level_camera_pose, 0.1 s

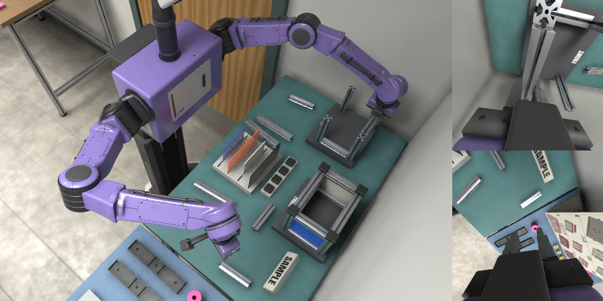R -1 941 287, 1 100 0, 54 0 -84, 38. L 578 1048 823, 17 96 21, -78 0 62, 25. Base. Camera 1239, 1 84 54, 100 -1 0
R500735322501600500554500416038 L644762456517596521422500562025 B500500500

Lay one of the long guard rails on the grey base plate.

L644764456517596521422500562015
